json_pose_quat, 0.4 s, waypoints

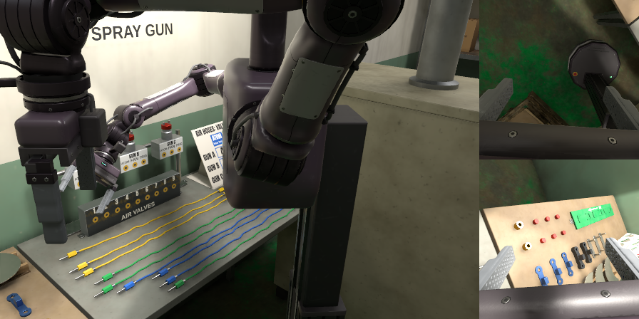R 505 -134 320, 28 79 -55, 65 26 71, 110. L 331 390 605, 0 0 -100, 0 -100 0, 110. Base. Camera 170 815 846, -8 -91 -40, -100 7 3
{"right": {"position": [0.505, -0.134, 0.320], "rotation": [0.051, -0.383, -0.792, -0.473], "gripper": 0.110}, "left": {"position": [0.331, 0.390, 0.605], "rotation": [0.002, 1.000, 0.000, 0.001], "gripper": 0.110}, "base": [0.000, 0.000, 0.000]}

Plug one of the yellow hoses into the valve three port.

{"right": {"position": [0.477, -0.228, 0.233], "rotation": [0.099, -0.669, -0.624, -0.392]}}
